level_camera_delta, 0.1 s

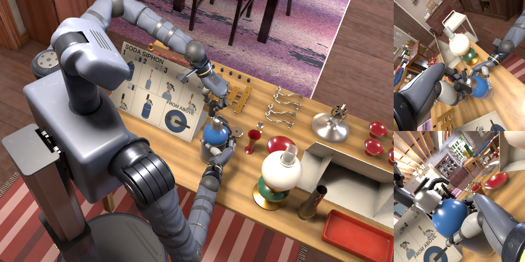R 180 1249 884, -33 13 94, 94 -1 33, 94, tips 15 -11 123, 21 97 125, 4 98 125, -12 96 122, -27 93 108. L 147 1083 911, 0 100 1, -87 -1 49, 18, tips 16 -30 124, 24 -62 125, 5 -64 125, -10 -42 56, -22 -42 51. Base. Camera 1392, 7 81 59, 100 -8 0

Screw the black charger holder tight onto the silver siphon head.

R499506499499500501486t496528504i499481501m500490500r500495501l500499500 L502500502499534500485t499481493i499510497m500512495r499499499l500500500 B500500500
